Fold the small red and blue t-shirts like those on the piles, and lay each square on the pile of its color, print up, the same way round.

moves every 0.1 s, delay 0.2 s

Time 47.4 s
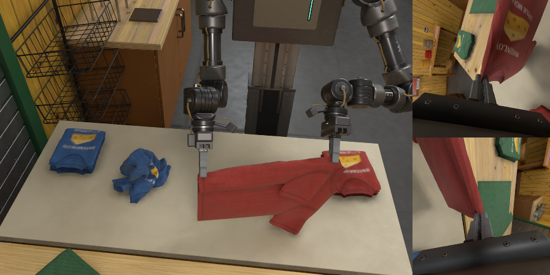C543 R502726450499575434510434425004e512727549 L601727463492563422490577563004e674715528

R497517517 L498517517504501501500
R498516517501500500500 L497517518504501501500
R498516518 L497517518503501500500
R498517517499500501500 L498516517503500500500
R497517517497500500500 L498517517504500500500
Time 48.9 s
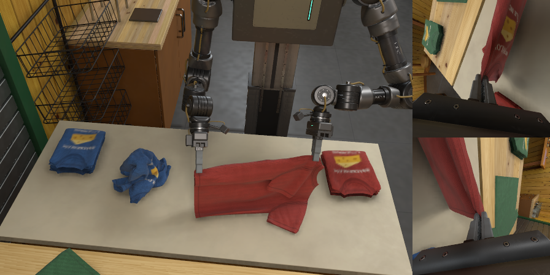C543 R499753478498568427509427432004e496737592 L597753490489577437490562578004e678717534

R497517517499499499500 L497518518
R498518517501499499500 L497517517499499499500
R498518517502499498500e499498516 L497518517499498499500
R497517517502498498500e498498515 L497518516499499499500
R498516516502498499500e496498514 L498518517498499498500
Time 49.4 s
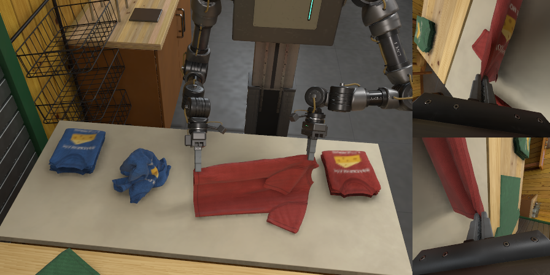C543 R498763487500568426509426433004e494736604 L595762499491578438489561578004e674712523

R498516516502499499500e495497513 L499517517498499498500
R498517517502499499500e496497514 L498517517498499499500
R498516516502498499500e496497514 L498517516498498499500
R498516516502498499500 L498517516498498499500
R497516517502499499500 L498517517498499499500
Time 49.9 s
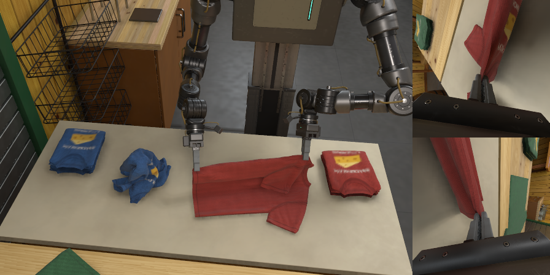C543 R496771495504570429509429430004e492735611 L594772508494575434489565575004e663710516

R497517518502499499500 L497516517499499499500
R498517517503499499500 L497517518500499498500
R498517517504499499500 L498518518502499498500
R498517517504499500500 L498517517503499499500
R498517518504499500500 L498517517503499499500
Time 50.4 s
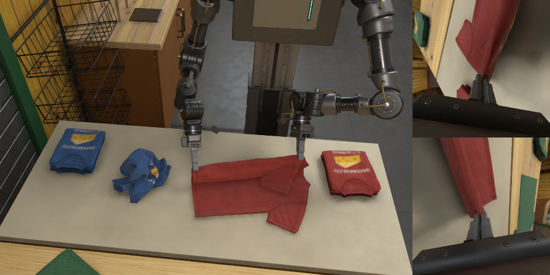C543 R495781505507574433509433427004e490733618 L593781517497574433489566574004e654715519

R498517518504499500500 L498518519503499499500
R497516519503500500500 L497516519503499499500
R497515520503500500500 L497514520503499499500
R497512521e501495514 L498513521502499499500
R498511521e502495515 L497511521501499499500
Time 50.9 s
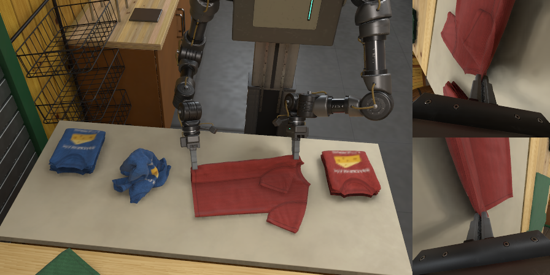C543 R494789515508578438510437423004e489731624 L591790527500578437489562577004e649720524

R498509519501500500500e502495514 L497508519501499499500
R498506517e501495512 L498506517501499499500
R499504512e500496509 L498504513
R499502508e500498506 L499503508
R499501504e500499503
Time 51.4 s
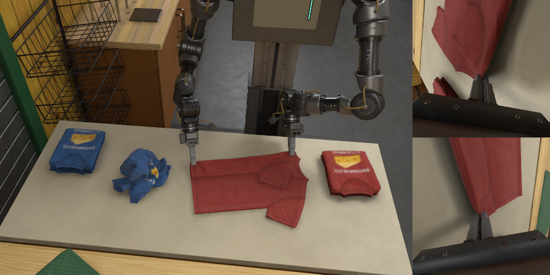C543 R493794524508579439510439422004e489728631 L590794537502579438489561578004e645724530

Re500499501 L500500501
hold
hold
hold
R500500500500499500518 L500500500500499500518
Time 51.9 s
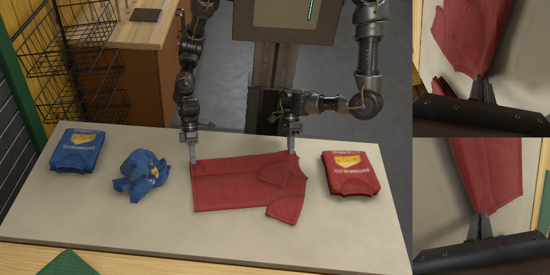C543 R492794525508579439510439422004e489728632 L590794538502579438489561578004e645724530

hold
R500500500500500499500
hold
hold
hold
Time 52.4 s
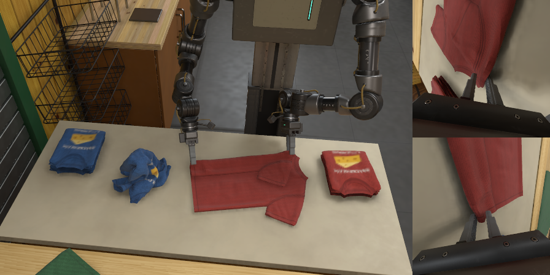C543 R492794525509579439510439422022e489728632 L590794538503579438488561578022e645725531

R500500503500500501500 L500500503
R499500507 L500500507501501500500
R499499512501500500500 L499500513502501500500
R497499515502500501500 L499499517502501501500
R497498518503500501500 L498497519503501502500
R497496518503500501505 L498494519505502502505
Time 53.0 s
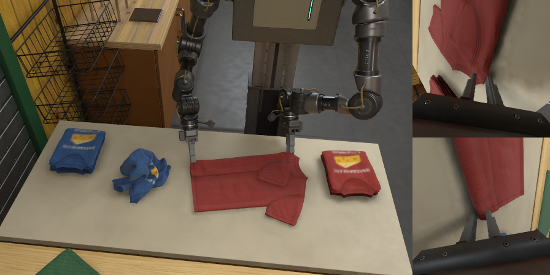C543 R492794530508580440511440421022e488726635 L590794542502580440489560579022e645726533

R498491515505500501500 L499489515506502503500
R499485511507500501509 L500485511508502504509
R499481507507500501500e489498499 L500483507509502505500
R500480503506500501504e488499495 L499481504509502505504
R501481499504500501500 L500481500509502505500
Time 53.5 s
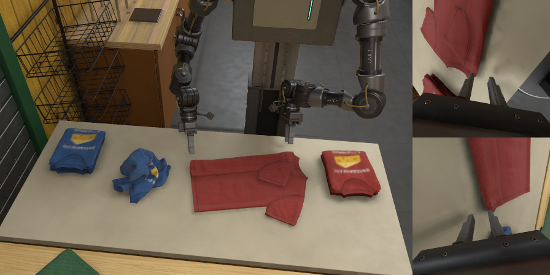C543 R491788537506585448512448415031e484723639 L589788550494587451488548587031e652726535

R501482496502500501503 L500482497510502505503
R501483493 L500483493510502504500
R501485490 L501484491509502504500
R502488490 L502487490508502504500
R501491491 L501490490506501503500
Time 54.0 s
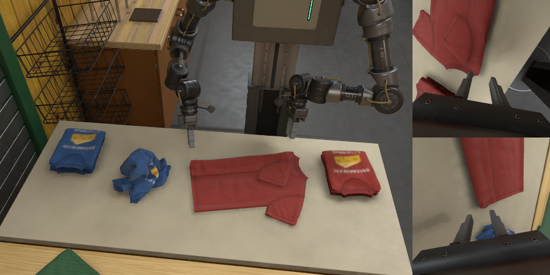C543 R491778534505587452512451413038e477723634 L589778548486594468488531594038e670726546

R501493493501500500500 L500493492503500502500
R500496495501500500503 L500495494502500502503
R500499497500500500500 L500497495
L500499498500500500500
hold
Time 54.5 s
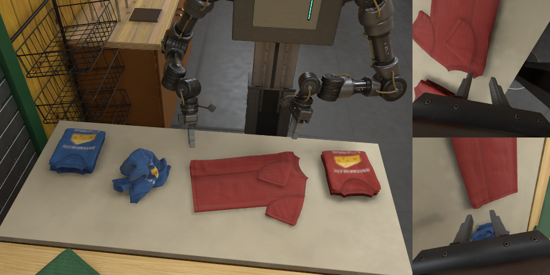C543 R491775531505588452512452413041e473724628 L590775544482595475488523597041e676729566

hold
hold
hold
R501500495501500500500 L498500493
R502500490503500500497 L497500485500500499497
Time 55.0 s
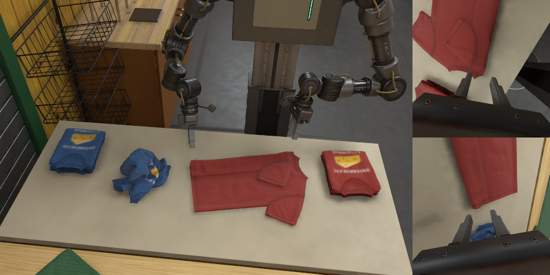C543 R491775531505588452512452413041e473724629 L590775544482595474488524596041e676729565

R503500484505500501500 L495500476
R503501479507500501500 L493500468500499499500
R503502474508500501500e475502432 L492501461500499499496
R502503472508500501497e473494427 L492501457499499498497
R502503472509500501500e476488426 L492501456499499498500
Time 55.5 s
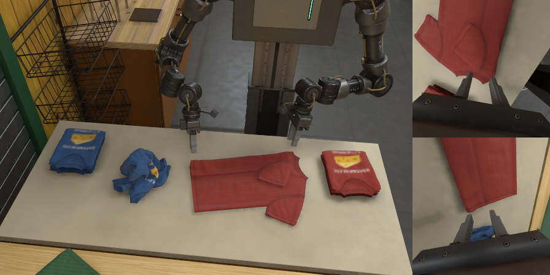C543 R493775522503592460513460409038e465726606 L587776530484596475488523597036e664734579

R503502472509500501500e476479426 L492501456499499498500
R503502471509500501500e476471426 L491501456499498498500
R502502471509500501496e483469432 L491501456499498498496
R502502471509501501500e493471439 L492502457500499498500
R503502471509500501500e502475446 L492503458500499498500
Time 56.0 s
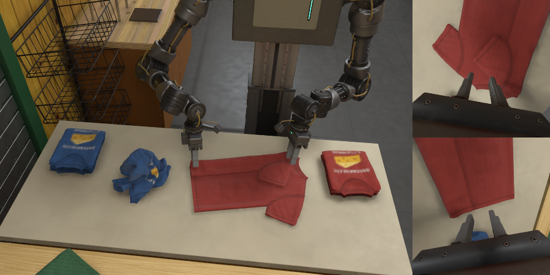C543 R495777506501597474513475404031e453715568 L582777507488596474487524596031e646738572

R504502470508500501500e507478451 L493503458500499497500
R504503470507500500500e511479456 L494504458501499497500
R504506469506500500500e513480461 L494506458502499496500
R504508468506500500500e516480462 L494508459503499495500
R503510469506500500500e520481463 L496510460503499494500
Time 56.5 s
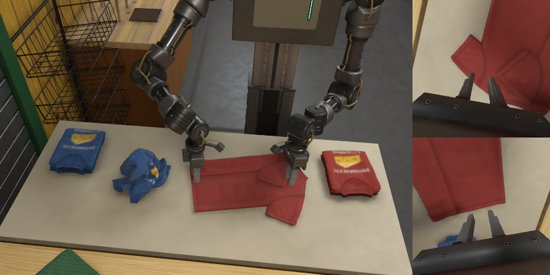C543 R496779490499599489513489401031e457702542 L578779484494597477487522597031e632735556

R503513470506500499500e525486467 L497513461504499494500
R502519476505500499500e528494475 L499518467506499496500
R502523484504500500500 L500523475508499497500
R501526491503500500500 L500526486510500499500
R500525496 L500525494510500502500
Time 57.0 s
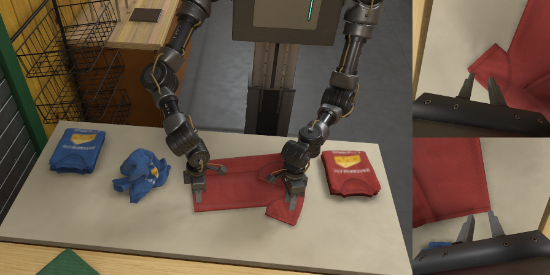C543 R498788476500600499513499401031e470697527 L577788465503599487487513598031e620725535

R499520499 L500520499508500502500
R500514500 L500513501505500502500
R501507500 L500507502503500501500
R500502501
R500500501499500500497
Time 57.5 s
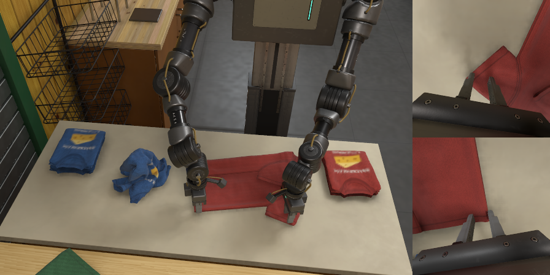C543 R498797475500600501513501401031e478699525 L577797464500600500487500599031e614719528

R500500501500500500509
hold
hold
hold
hold
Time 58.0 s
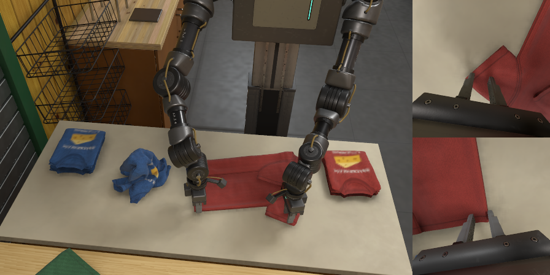C543 R498797475500600500513500401030e477699525 L577797464500600500487500599031e614719528

R500500500
R500501500 L500501500
R500502500 L500502500
R500503500 L500503500
R500503500 L500503500
R500503500 L500503500500500500497
L500503500
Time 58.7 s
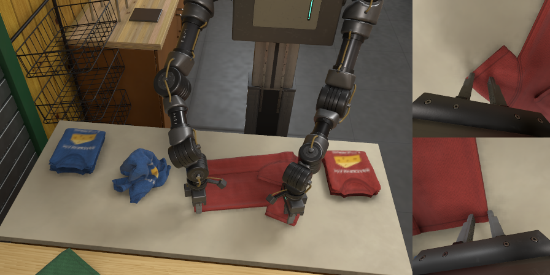C543 R498798475500600500513500401030e478699525 L577798464500600500486500599031e614719527

L500503500
R500503500
hold
hold
L500504500500500500503
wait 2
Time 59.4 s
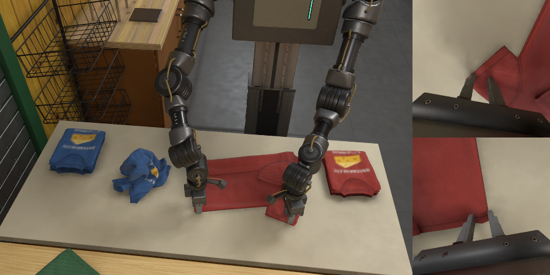C543 R498798475500600500513500401030e479699524 L577799464500600500486500599028e614718527

L501504501501500500497
hold
hold
hold
hold
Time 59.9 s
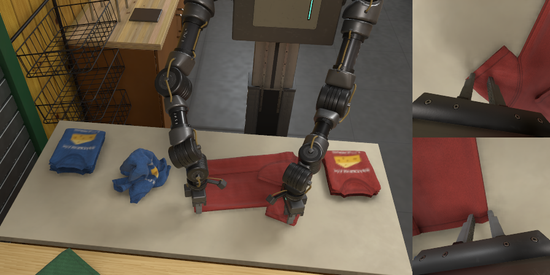C543 R498798475500600500513500401030e479699524 L577799464500600500486500599028e614718527

R500503501500500500495 L500503501500500500497
L500503502
R500503502500500500490 L501504503500500500495
R500503502 L500504503
R500503502500500500497 L500503503501500499496
R500503503 L500503504
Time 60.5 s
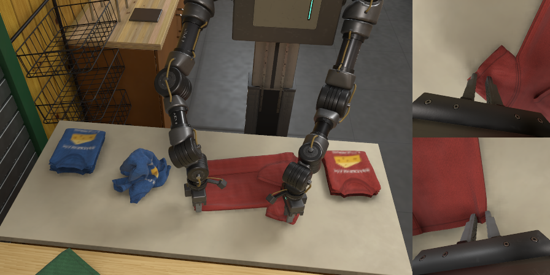C543 R498798475500600500513500401019e478700525 L577799464500600499486501599021e614719528

R499503503500500499495 L500504503501500500496
R499503503 L501504503
R499503503500500500497 L501503503500500500496
L500503503
R499503503500500500497 L500504503501500500497
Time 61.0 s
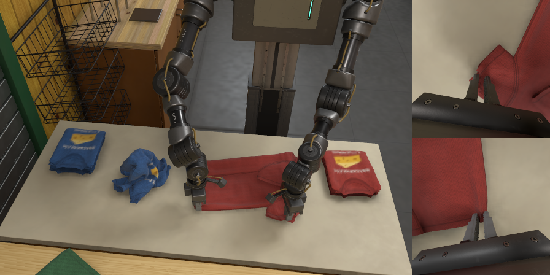C543 R498798477500600500513500401008e477700526 L577799466500600499486501599008e614720529

L500504503
R499503503 L500503504
hold
R499503503 L501504503
hold
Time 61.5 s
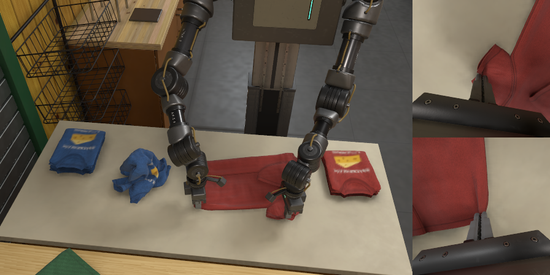C543 R497798477500600500513500401003e475700527 L576799466500600500486500599002e615721530

hold
hold
hold
L500503502
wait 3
R499502502499499500500 L501500502499500499500
R499500502496499499500 L501496503497501499500
R499498502494500499500 L500490503496501499500
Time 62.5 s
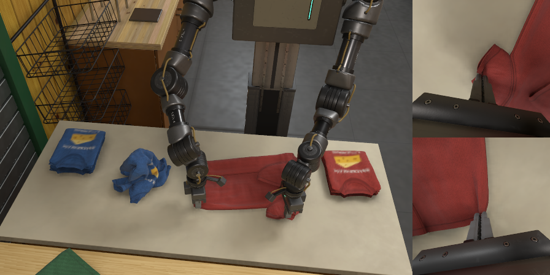C543 R497798478500600499514499401003e474701528 L576798467500600499486501599002e615721531

R499496503492500498500 L499486504495500499500
R499493503490500498500 L499483505493500499500
R500493503490500498500 L500483506492500498500
R500492502490500497500 L500483507492500498500
R500493503490500497500 L500484508493500499500
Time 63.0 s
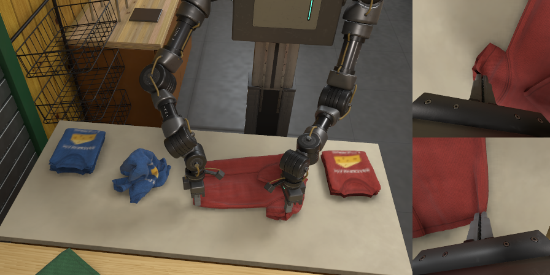C543 R497796479503599484513484402003e463703537 L576791469503599488487513598002e621727537

R499493504492500499500 L498483509494500501500
R500493504495500499500 L498482511494501502500
R500494504497500499500 L499483513494501502500
R500495504498500500500 L499485514495501502500
R499495504497500500500 L499485514495501502500
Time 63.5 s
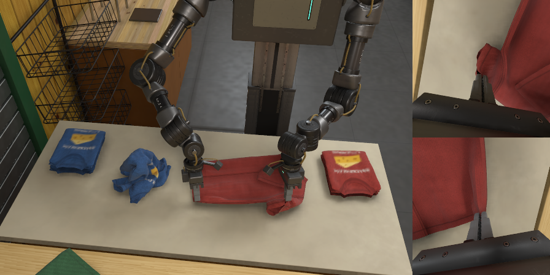C543 R497792481506596472513472405003e454703545 L576781474501597476488524596002e629731544

R499495504497500500500 L498485514495500502500
R499496505497500499500 L498487516495500502500
R500496505497500499500 L497490517495501502500
R500497505496500500500 L498494519495501502500
R499499505496500500500 L498497520495501503500
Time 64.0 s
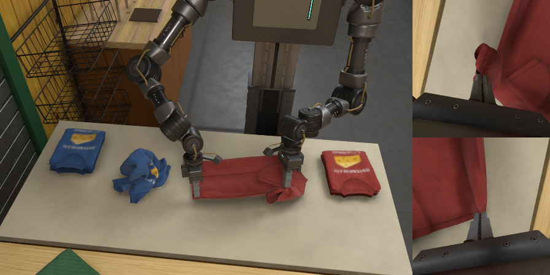C543 R496789483507594467513467407003e450703550 L574774483497594466488533594002e637733548

R499500506496500500500 L498499521496501502500
R500500506495500500500 L497499521497501502500
R499500506495500500500 L497500521498501502500
R499500507495500500500 L497500521498501501500
R499500507495500499500 L497500521497501501500
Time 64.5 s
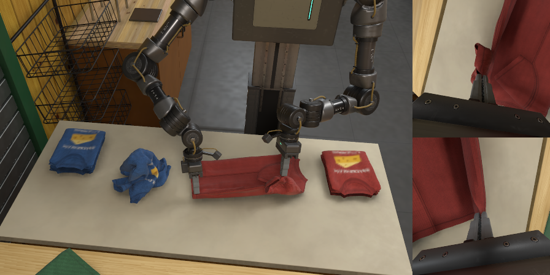C543 R496789486507591460513459410003e447703556 L573773494493591460488539591002e648732547

R499500507495500499500 L497500521497501501500
R499500506495500500500 L498501521498501502500
R499500506495500500500 L497501521498501502500
R499501507495500500500 L497502521497501500500
R500501506496500499500 L497503521496500498500
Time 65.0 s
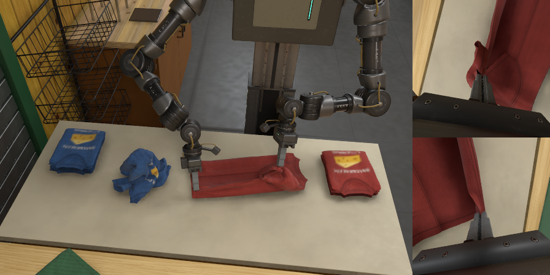C543 R495789490507587452512451414003e444703563 L572773505490589455488544589002e654727538

R499502506497500499500 L498506520496499498500
R498502505497500500500 L498508518496499498500
R499503506496500500500 L498510517496499498500
R500503506496500500500 L498512517496499498500
R500503505497500500500 L498514516496499498500
